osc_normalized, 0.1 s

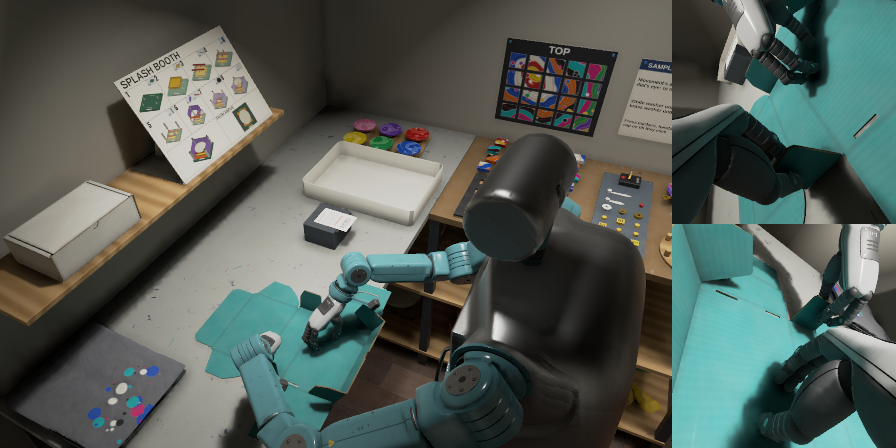R 477 -32 18, 0 1 -100, 54 84 0, 37, tips 15 20 124, 21 72 126, 5 73 125. L 570 113 47, 34 5 -94, -15 99 0, 0, tips 15 -38 124, 21 -51 125, 4 -54 125. Base. Camera 0 692 1129, 39 -66 -64, -88 -47 -5

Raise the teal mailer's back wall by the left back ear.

[0.000, 0.000, 0.000, 0.000, 0.000, 0.000, 0.24, 0.000, 0.000, 0.000, 0.000, 0.000, 0.000, 0.000, 0.000, 0.000, -0.016, 0.001, 0.021, -0.003, 0.013, 0.000, 0.99, -0.001, -0.007, -0.001, 0.001, 0.007, -0.004, 0.000, 0.007, -0.002, 0.000, 0.000, 0.000]
